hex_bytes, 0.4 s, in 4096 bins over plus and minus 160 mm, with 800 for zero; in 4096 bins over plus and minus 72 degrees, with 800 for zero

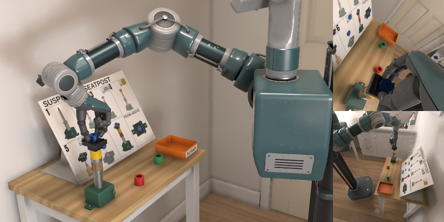R -223 488 1105, -1 100 0, 62 0 79, 26, tips 15 26 124, 24 66 126, 6 66 126, -10 41 66, -22 39 60. Base. Camera 1469, -1 36 93, 100 3 0

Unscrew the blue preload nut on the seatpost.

7FE8057F27FC7F7519ECD8048587EA7F57C87EC8007CD7E58008007E680F7FE7FA800800800
